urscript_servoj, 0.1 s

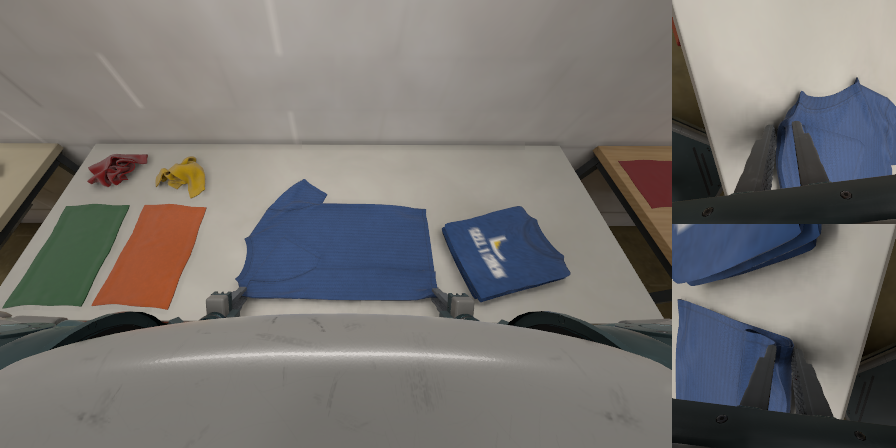R joints 14 65 -99 130 -32 -71 17, 266 -325 849, 59 0 -81, -81 1 -59, 22. L joints 15 62 -100 131 -31 -73 15, 270 303 849, 59 -1 -81, 81 -1 59, 22. Torso joints 922. Base. Head 0 62. Camera 116 0 1628, 47 0 -88, 0 -100 0
servoj([0.2449, 1.1336, -1.7317, 2.2735, -0.5633, -1.2360, 0.2959]) # right
rq_move(212) # right
servoj([0.2629, 1.0904, -1.7394, 2.2855, -0.5389, -1.2710, 0.2545]) # left
rq_move(210) # left
set_torso([0.922])
set_base([0.000, 0.000, 0.0000])
set_head([-0.0005, 1.0818])

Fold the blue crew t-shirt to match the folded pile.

servoj([0.2245, 1.1406, -1.7380, 2.2899, -0.5887, -1.2521, 0.3010]) # right
servoj([0.2405, 1.0970, -1.7464, 2.3029, -0.5664, -1.2885, 0.2589]) # left
